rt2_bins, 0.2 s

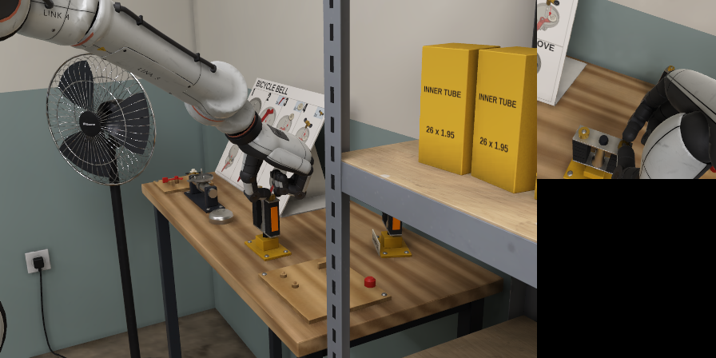R 712 67 119, 17 30 -94, 88 -47 1, 0, tips 23 51 154, 26 80 156, 9 62 101, -14 58 90, -30 56 81. Camera -137 -647 506, 73 62 -30, 64 -77 -4

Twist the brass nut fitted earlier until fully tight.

0 128 128 128 128 128 126 255 128 128 128 129 127 128 128 128 128 128 128 128 128 128 126
